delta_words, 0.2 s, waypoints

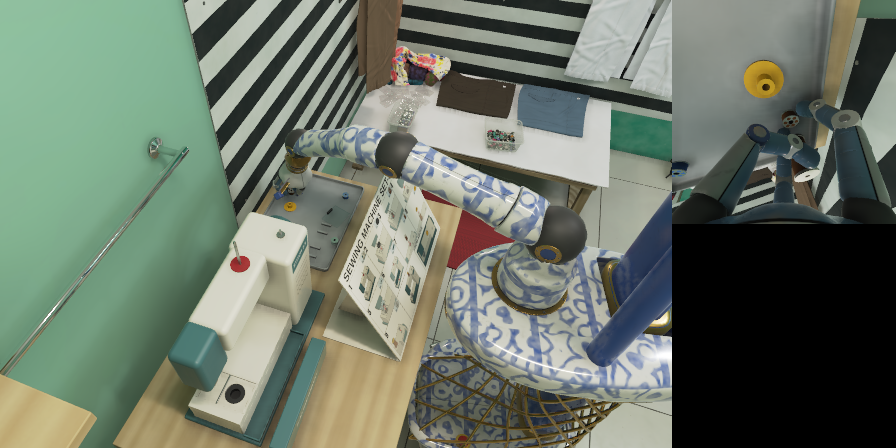R -132 1086 1022, -15 96 24, -51 -28 82, 36, tips 0 28 102, 21 12 147, -21 12 146. Base. Camera 1102, 0 77 64, 100 1 0

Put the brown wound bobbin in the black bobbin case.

R right 1 up 3 cw 1 open 1t500500500i500500500m500500500 B500500500
